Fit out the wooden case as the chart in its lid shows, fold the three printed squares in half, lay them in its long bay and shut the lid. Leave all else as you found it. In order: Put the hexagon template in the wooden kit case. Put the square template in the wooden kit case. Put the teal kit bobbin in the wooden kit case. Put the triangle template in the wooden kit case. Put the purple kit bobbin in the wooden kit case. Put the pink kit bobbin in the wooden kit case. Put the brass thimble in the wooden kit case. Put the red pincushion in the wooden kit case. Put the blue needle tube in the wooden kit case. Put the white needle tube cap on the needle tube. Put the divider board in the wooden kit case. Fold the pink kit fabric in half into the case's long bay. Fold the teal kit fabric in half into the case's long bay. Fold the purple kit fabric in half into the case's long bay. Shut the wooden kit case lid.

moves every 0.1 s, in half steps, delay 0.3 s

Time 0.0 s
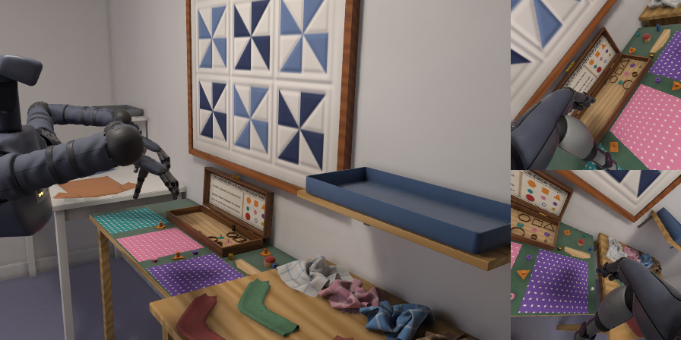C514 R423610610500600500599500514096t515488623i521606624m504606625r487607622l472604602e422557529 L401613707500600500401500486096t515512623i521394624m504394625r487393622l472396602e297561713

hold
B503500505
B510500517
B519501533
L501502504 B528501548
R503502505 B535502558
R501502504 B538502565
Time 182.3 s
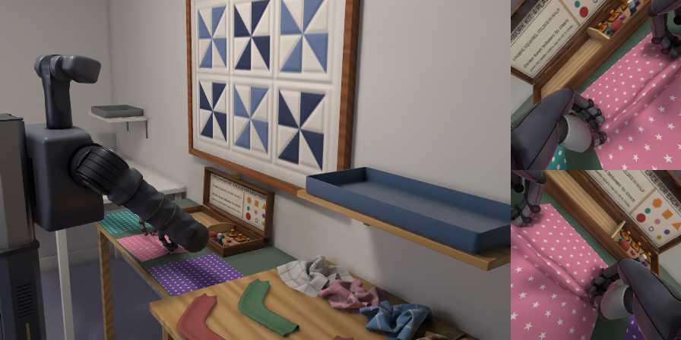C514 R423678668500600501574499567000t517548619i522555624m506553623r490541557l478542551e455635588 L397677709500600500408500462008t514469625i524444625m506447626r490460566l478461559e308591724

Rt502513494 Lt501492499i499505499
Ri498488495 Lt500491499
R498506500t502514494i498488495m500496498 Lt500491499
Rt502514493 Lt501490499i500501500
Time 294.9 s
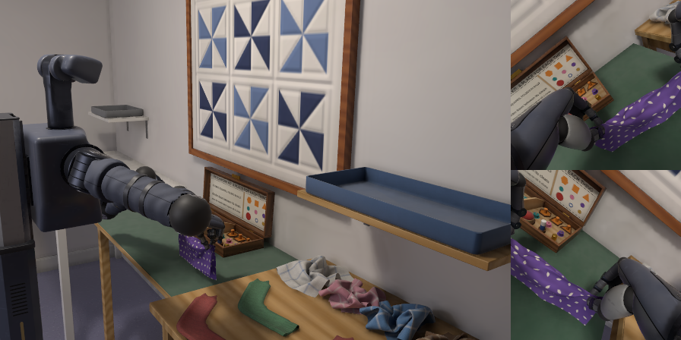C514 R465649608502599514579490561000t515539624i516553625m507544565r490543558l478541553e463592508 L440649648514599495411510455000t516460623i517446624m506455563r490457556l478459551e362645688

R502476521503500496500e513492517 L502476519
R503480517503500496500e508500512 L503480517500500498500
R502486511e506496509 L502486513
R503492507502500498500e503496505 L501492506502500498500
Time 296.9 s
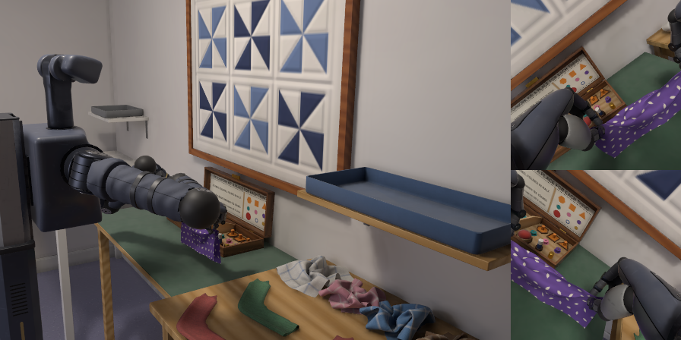C514 R467640616506598517578485561000t515539624i516553625m507544565r490543558l478541553e467590515 L442640656519598498412516454000t516460623i517446624m506455563r490457556l478459551e363641693

R480498541500500498500 L482498539
R476498550 L476496548
R475498554502500498500 L474496552500500498500e452488538
R474498552 L476496552
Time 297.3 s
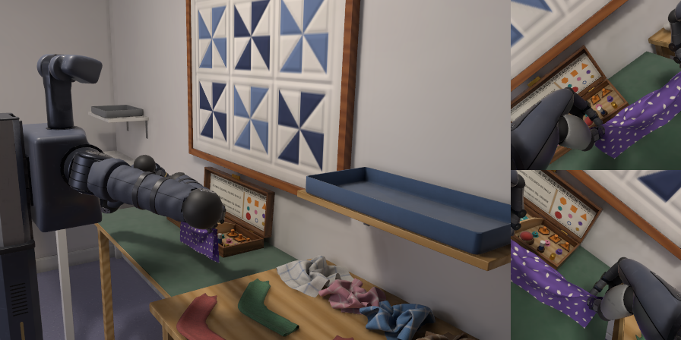C514 R465640619506598518578485561000t515539624i516553625m507544565r490543558l478541553e469591518 L440639658519598498412516454000t516460623i517446624m506455563r490457556l478459551e361641695

R474496552500500498500 L476496552500500498500
R476496552e514504574 L474496552
R476498552502498498500 L473498554502498498500
R476498552 L476496552
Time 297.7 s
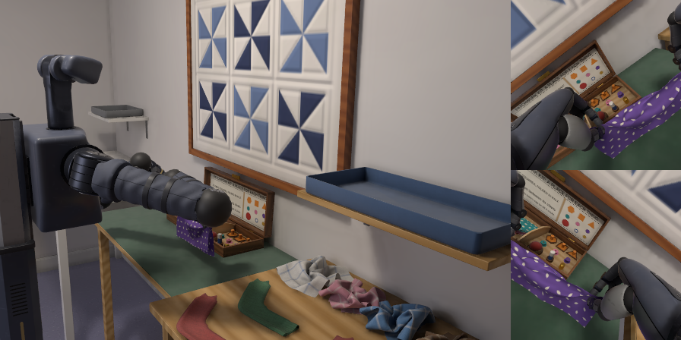C514 R460640630507598519578483560000t515539624i516553625m507544565r490543558l478541553e473595533 L435639669520598499413517454000t516460623i517446624m506455563r490457556l478459551e351639702

R476496552502500498500 L476496550500500498500
R474496552 L476496552
R474498552501500496500 L475496554500500498500
R476498552e493502568 L475496554
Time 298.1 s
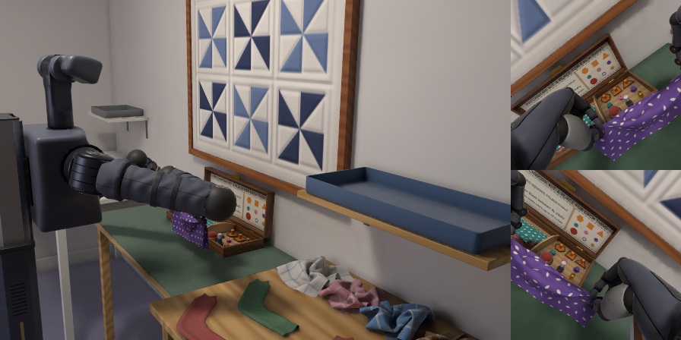C514 R455639642508598519577482561000t515539624i516553625m507544565r490543558l478541553e476597549 L430638681521598500413519454000t516460623i517446624m506455563r490457556l478459551e339636708

R476500552502500498500e492500562 L476498552502500498500
R478498553 L478498553503500496500
R479498555503500496500 L480498553
R479498555 L482498553501498496500
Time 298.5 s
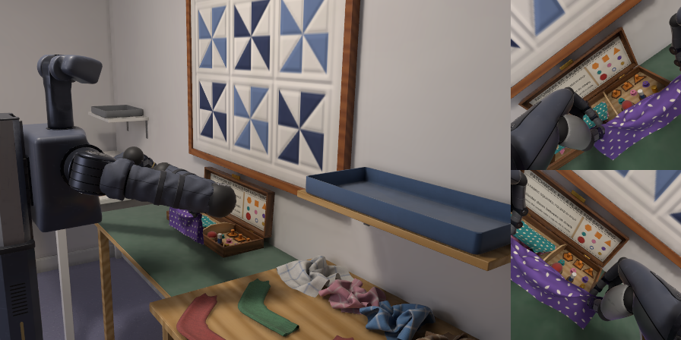C514 R450639654510598520577480561000t515539624i516553625m507544565r490543558l478541553e475599564 L425637693523597500413520454000t516460623i517446624m506455563r490457556l478459551e326630712

R482500553503500496500 L481500555
R482500553e482498552 L482500553503500496500e453458511
R482502553502500498500e480496551 L482498553e455458510
R481500555503500496500 L481498555503500496500
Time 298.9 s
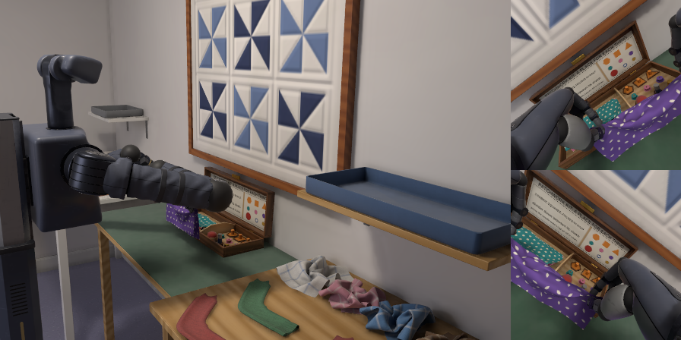C514 R445638666511597521577478560000t515539624i516553625m507544565r490543558l478541553e472600577 L420637705525597501414523454000t516460623i517446624m506455563r490457556l478459551e314624715

R481500555503500496500 L481498555
R482500553503500496500 L481500555500500498500
R482500553 L482500553501500496500
R482500553504500499500e473494544 L482498553503500496500
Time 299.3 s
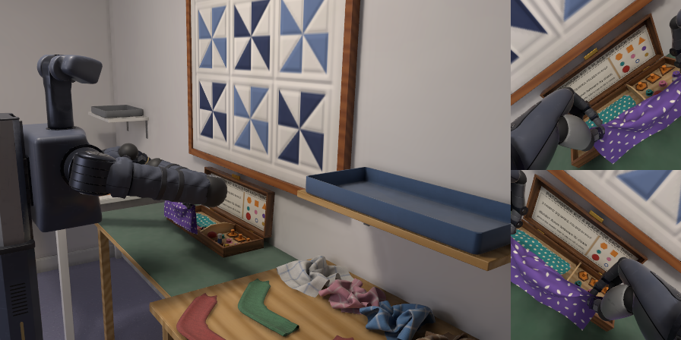C514 R441639678513597523576476560000t515539624i516553625m507544565r490543558l478541553e467600589 L417636717527596503415525455000t516460623i517446624m506455563r490457556l478459551e305615717

R483500554505498497500 L485498554503500496500
R489500555i501495498 L489500555
R500502555505500497500i501495499 L500500555503500494500
R512502553505500493500 L510500555503500493500
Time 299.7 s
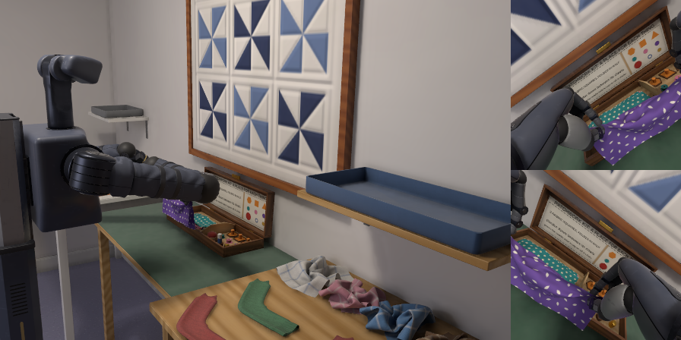C514 R437639690515596524576473559000t515539624i516553625m507544565r490543558l478541553e461600599 L413636729529596504415528455000t516460623i517446624m506455563r490457556l478459551e298607717

R521504549505500493500t501508498i501493498m500501499l500501499 L521500551503500493500
R530502546507500493500t501509497i501492497m500501498r500500499 L530498546505500493500
R536504544507500493500t501511496i501490496l500501499e487496516 L536502544505498493500
R537506542507500493500t502512496i502489496e489494512 L539502542506498491500
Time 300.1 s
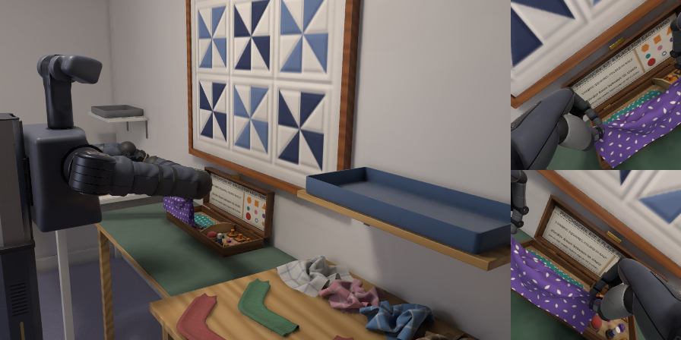C514 R437639701517595526575470559000t515539624i517553625m507544565r490543558l478541553e455600607 L412636740532595505416531456000t516460623i517446624m506455563r490457556l478459551e297604718

R539508538507500493500t502514495i502488495m500500499r500501499 L539504540506500491500
R542512537505500493500l501500499 L540508536503500493500
R543516533505500493500 L543510533503500493500
R543518529507500493500 L545514531506500491500
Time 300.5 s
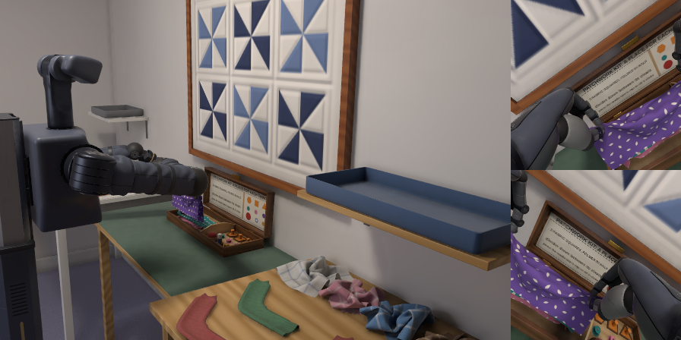C514 R445640713523592531573463557000t515539624i516553625m507545564r490543557l478542552e452599611 L420636752538592508418538456000t516460623i517446624m506455563r490457556l478459551e305612718

R544518527507500493500e485522505 L545518529506500491500
R544522527505500493500e480526506 L544520527505498493500
R542530524505500493500 L542524526503498493500
R538534524505500493500 L540530526503500493500
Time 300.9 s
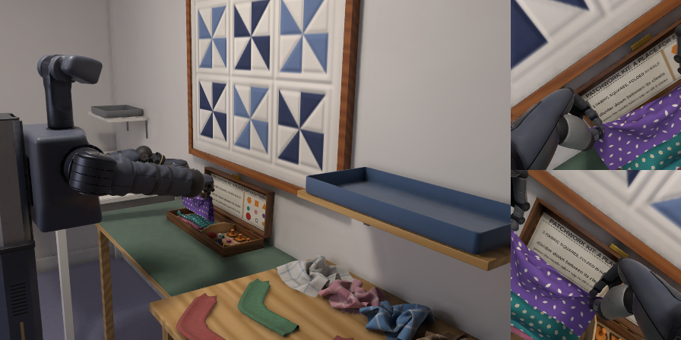C514 R454643719527590534571458556000t515539624i516553625m507545563r490543556l478542551e449601613 L429638759543590510420543458000t516460623i517446624m506455563r490457556l478459551e315618718

R535536521 L535534521
R527534517502500498500 L527534517502500498500
R520526512 L520526512
R513516507 L513516509
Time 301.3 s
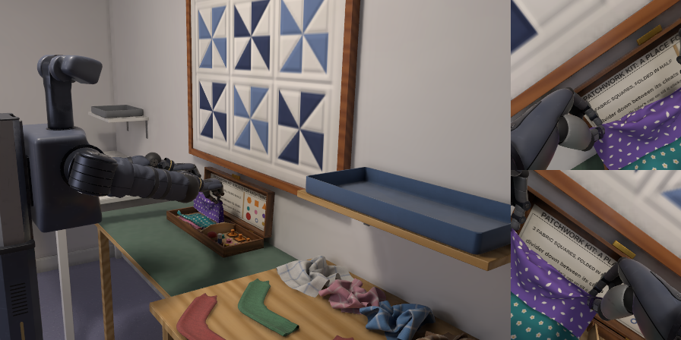C514 R463649725532587537569452554000t515539624i516553625m507545563r490543556l478542551e444606615 L438643765548587513423548459000t516460623i517446624m506455563r490457556l478459551e325623718

R506508503t501509497i501492497 L506508503
Rt501506498i501495498
Rm500500501r500499501l500499501
hold
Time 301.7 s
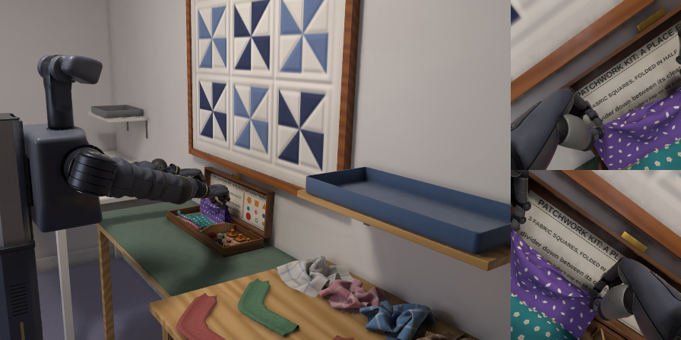C514 R469655729533586538568451554000t515539624i516553625m507545563r490543556l478542551e439608618 L445650768549586514423550460000t516460623i517446624m506455563r490457556l478459551e331624717

Rm500499502
hold
Rr499500501l501500501
hold
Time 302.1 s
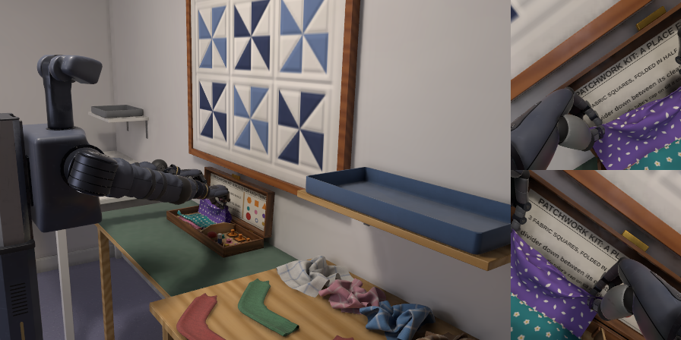C514 R469656729533586538568450554000t515539624i517553625m507545564r490542557l478541552e438608618 L445650768549586514423550460000t516460623i517446624m506455563r490457556l478459551e332625717

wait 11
R496500497 L494500497
R491500492502500498500 L489500492500500498500
R488500488 L484502489
R486500487502500498500 L480504486500500498500
R484502487502500498500 L480504486
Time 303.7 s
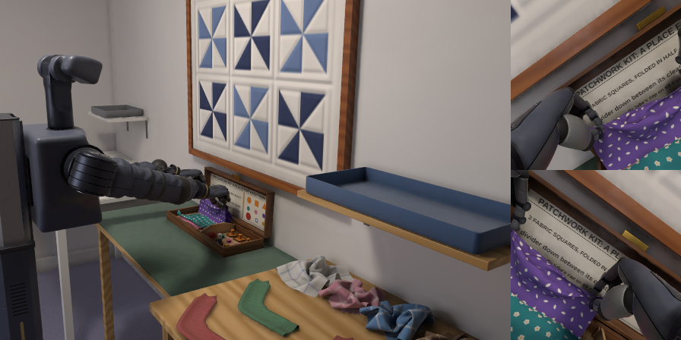C514 R469656729533586538568450554000t515539624i517553625m507544565r490542558l479541553e439608618 L444651768549586514423550460000t516460623i517446624m506455563r490457556l478459551e331625717

R484504487502500498500 L480504486502500498500
R484506487502500498500 L481506484
R486506487503500496500e502520488 L479508484501500496500
R484508489 L481508484501500496500
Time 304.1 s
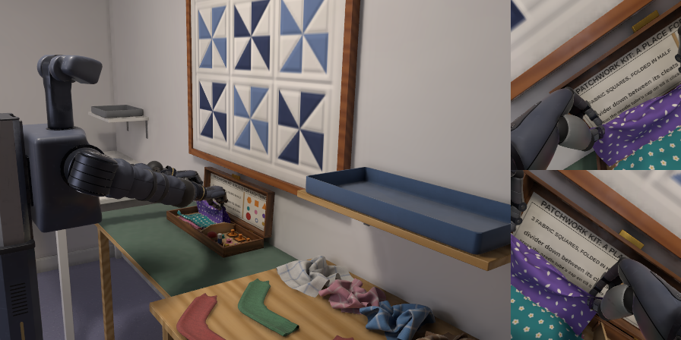C514 R467656727534585540568449553000t515539624i517553625m507544565r490542558l479541553e441610615 L441651766550585514424551460000t516460623i517446624m506455563r490457556l478459551e326626716

R484508489500500498500 L481510484
R486508487503500496500 L480510486503500496500
R486510489 L482512486
R486512489502500498500 L482514486501500496500
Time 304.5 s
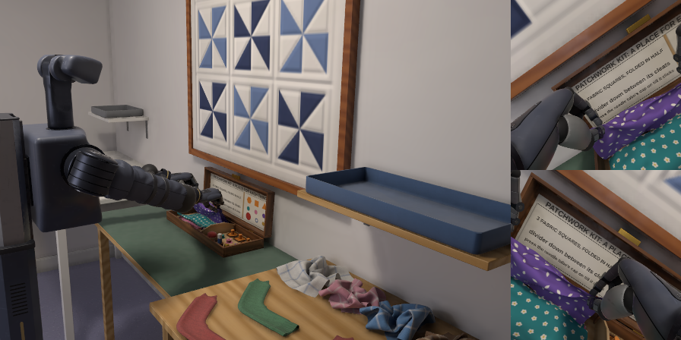C514 R463657724535584541567446552000t515539624i517553625m507544565r490542558l479541553e442613613 L436653762552584515425553460000t516460623i517446624m506455563r490457556l478459551e320627714

R485512491 L482516488
R487512491500500498500 L484514489502500498500
R489510492501500496500e495516493 L486512489502500498500
R491506492e494520491 L489510492500500498500
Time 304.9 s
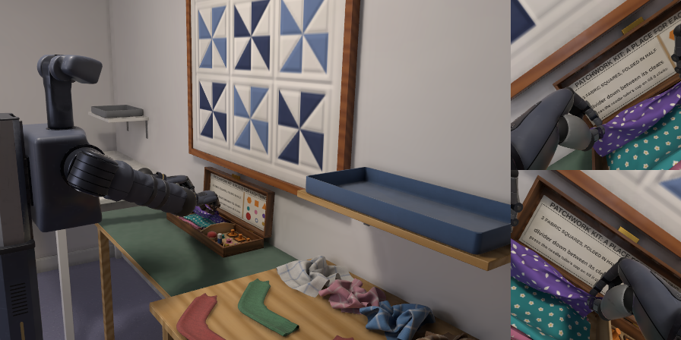C514 R460660721537582543566444551000t515539624i517553625m507544565r490542558l479541553e443616611 L432655759554583517427556461000t516460623i517446624m506455563r490457556l478459551e315629712

R495504495e493516493 L495506495
R498502498
hold
L498500500
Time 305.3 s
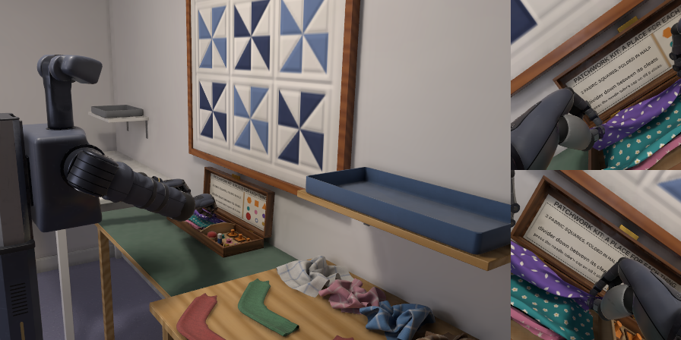C514 R457662720539582543565443551000t515539624i517553625m507544565r490542558l479541553e442619609 L429658757555582517428557461000t516460623i517446624m506455563r490457556l478459551e311630710

hold
hold
hold
hold
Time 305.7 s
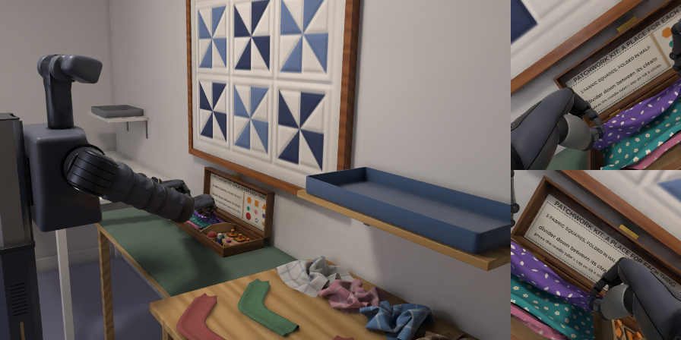C514 R457662720539582543564443551000t515539624i517553625m507544565r490542558l479541553e441620609 L428659757555582517428557461000t516460623i517446624m506455563r490457556l478459551e311630709

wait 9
R496502497502500498500 L498502498500500498500
R493504495 L495506495
R489506492502500498500 L491510492502500498500
R487508491503500496500 L489512492503500496500
R485510491 L487514493
R485510491502500498500 L489514494503500496500
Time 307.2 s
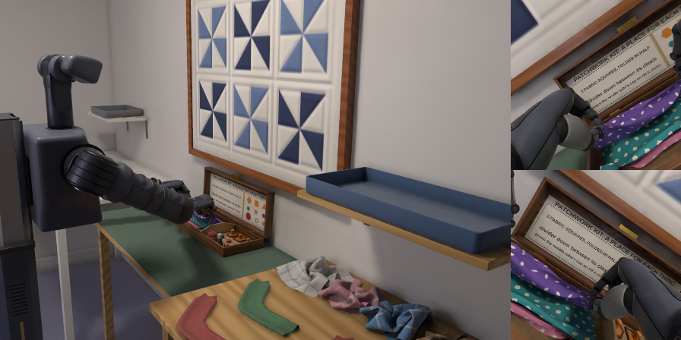C514 R456662719539581544564442550000t515539624i517553625m507544565r490542558l479541553e441621608 L428659757556581517428558461000t516460623i517446624m506455563r490457556l478459551e310630709

R485510491502500498500 L489516494
R487510491500500498500 L491516492500500498500
R489510492500500498500 L491514494500500498500
R489510492 L491514494
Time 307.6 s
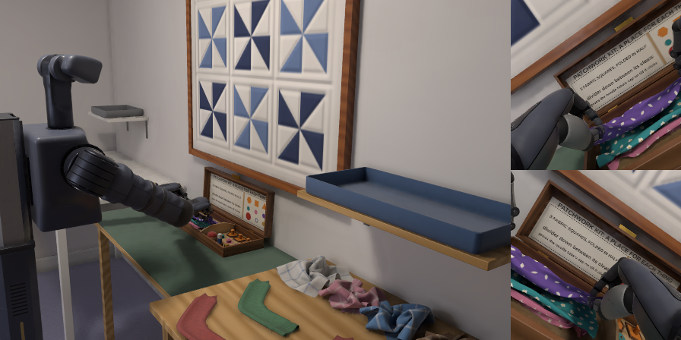C514 R453664717540579545563440549000t515539624i517553625m507544565r490542558l479541553e441623607 L425662755558579519430560462000t516460623i517446624m506455563r490457556l478459551e307631707

R491508494500500498500e491518492 L495510495
R494504497e489520492 L496506497500500498500
hold
hold
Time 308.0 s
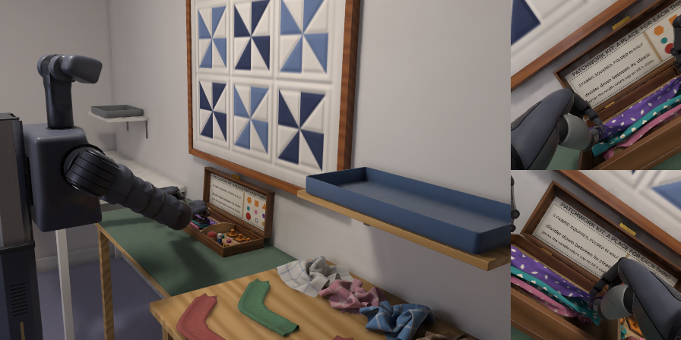C514 R451667716541579546562439549000t515539624i517553625m507544565r490542558l479541553e440625606 L423665754559579519430561463000t516460623i517446624m506455563r490457556l478459551e306632705

L500500498
hold
hold
hold
hold
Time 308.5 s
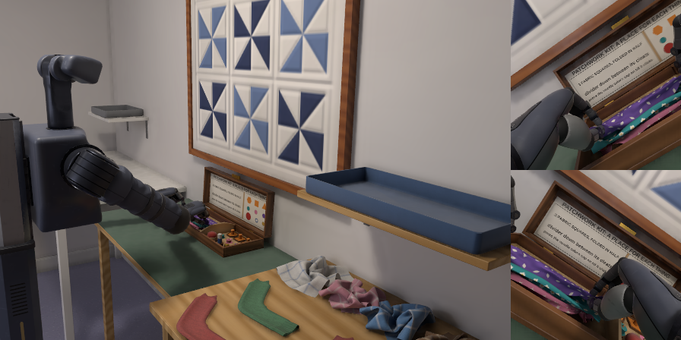C514 R450667715542578546562438549000t515539624i517553625m507544565r490542558l479541553e438628605 L423666754559578519431562463000t516460623i517446624m506455563r490457556l478459551e305632705

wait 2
Rt501504499i500497499m500500501r500500501l500500501 Lt500493497i500508497m500500501r500501500
Rt501497500i500504500m500500502r500500502l500500502 L500498500t499501500i499499500m500502504r500502504l501502502
R498498498t501491500i499511500m499499507r501497504l500499504 Lt499510501i498491501m500500506r500502507l500501504
Rt500489501i498512501r500499503 Lt499512502i498488502m500501509r500502508l501502507
Rm500501504l500500503 Lt500511501i499490501
Ri499504500m500500502r500500502l500500502 Lm500501504l501501504
Rm500500502r500500502 Lt500502500m500500502r500500501
Rr500500502
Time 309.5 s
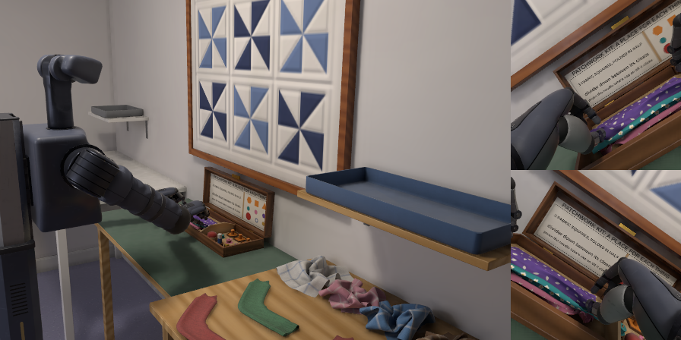C514 R450667715542578546562438549003t515534624i516560625m506543570r490540561l478540556e439628605 L423666754559578519431562463002t515465624i516441625m506456568r490459562l478460554e305633705

Rr500500502l501500501
hold
Rl501499501
Rr500500501
R500498500 L500498500
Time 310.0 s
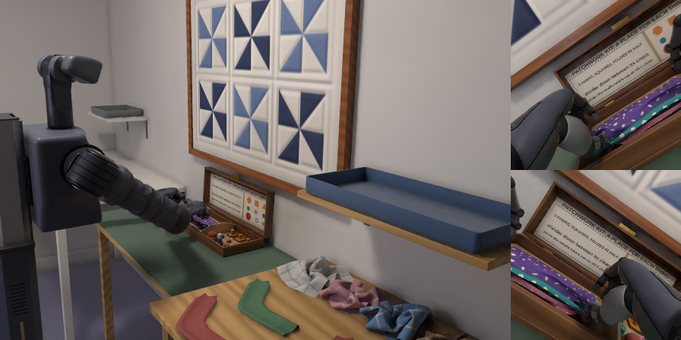C514 R450667715542578546562438549013t515527625i515566625m506544574r490541565l479540559e439628605 L423666754559578519431562463013t515473624i515434625m506456574r490460566l479461560e305632705

hold
R500498500 L500496500
R500498500
R496494497 L496496497
R491490494 L491490494
R489488492 L487486491
R487486491 L488486489
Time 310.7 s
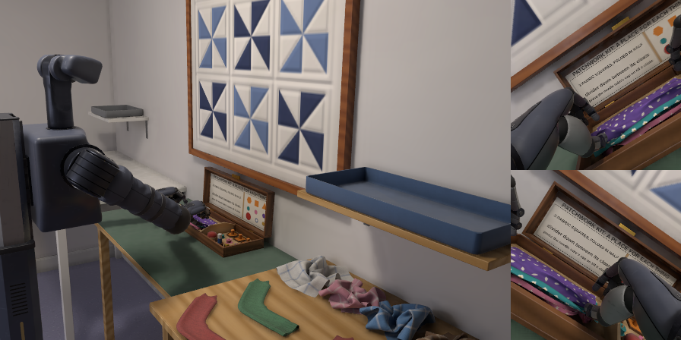C514 R450667715542578546562438549013t515527625i515566625m506544574r490540566l479539560e439628605 L423666754559578519431562463013t515473624i515434625m506456574r490460566l479461560e305632705

R487486491 L487486491
R487488491 L487488491
R489486492497502504500 L487484491499502504500
R487480491494502509500 L487480491496502509500
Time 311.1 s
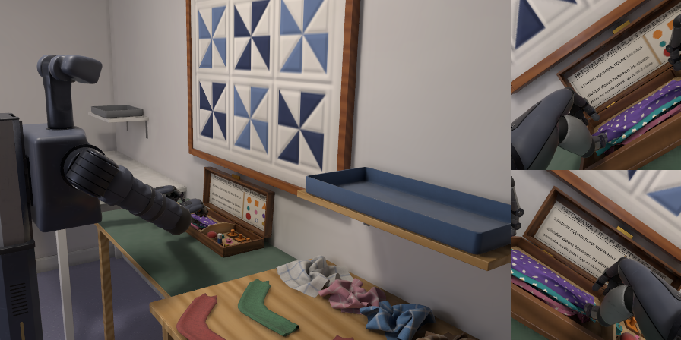C514 R448665714542578546562438549013t515527625i515566625m506544574r490540566l479539560e439628604 L421664752559578519431562463013t515473624i515434625m506456574r490460566l479461560e302632704

R484472489489500514500 L483472491491500517500
R480464486486500520500e519476506 L480464486488500522500
R476458485483500523500e524460513 L477458483487502526500
R474458485481500523500e523452517 L477458483485502526500
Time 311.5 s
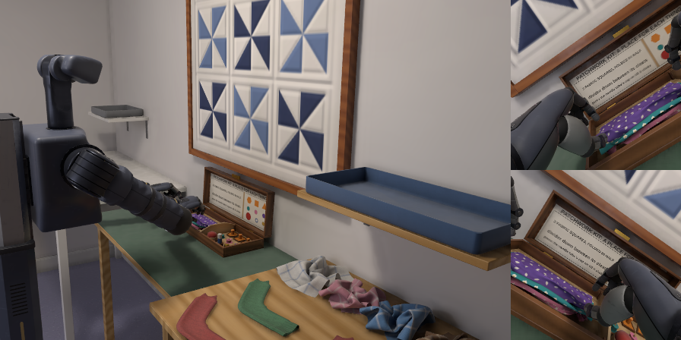C514 R445661712540581544564441549013t515527625i515566625m506544574r490540566l479539560e440628604 L418660750557580518429559463013t515473624i515434625m506456574r490460566l479461560e299630704

R474460485482500521500e521452518 L476460485485500526500
R476462485482500521500e519452518 L478464486487500524500
R482470488486502518500e513458515 L482470488490502518500
R487478491489502512500e508468512 L487478491493502513500
